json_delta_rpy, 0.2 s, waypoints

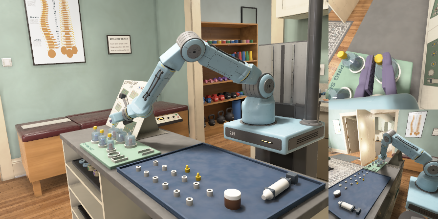R 614 -394 105, 32 -87 -38, -94 -34 0, 14. Base. Camera 1108 762 373, -55 -81 -18, -82 57 -6

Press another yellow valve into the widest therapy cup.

{"arm": {"position": {"x": -0.1, "y": 0.0, "z": -5.4}, "grip": 0.00}, "base": {"forward": 0.1, "left": -0.2, "turn_left": 0.0}}
